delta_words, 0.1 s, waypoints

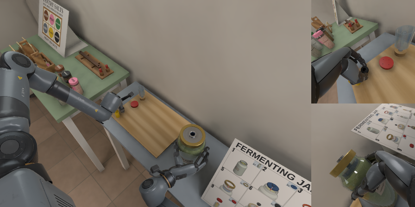R 95 721 360, 26 8 96, 96 -1 -27, 96, tips 17 -14 121, 29 109 122, 6 105 125, -18 104 121. L -232 823 649, 20 98 9, 58 -5 -81, 8, tips 15 -29 123, 25 -63 124, 6 -44 66, -13 -40 58. Base. Camera 1630, -5 77 63, 100 6 0

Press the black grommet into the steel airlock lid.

R ccw 1 close 6t499531503i506476506m502486501r491492502 L up 20 tipaway 0 close 8t504483495i499517494m500499497r500499499 B500500500
